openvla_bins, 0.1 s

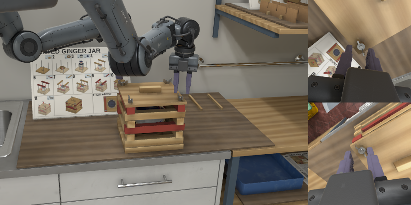R 96 -46 1284, -4 93 38, -99 -9 12, 30. L -120 -107 1408, 0 91 40, -54 34 -77, 30. Base. Camera 680, 4 -92 -38

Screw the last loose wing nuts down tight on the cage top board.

139 129 121 126 113 122 82 130 122 141 126 128 127 82 128 128 128
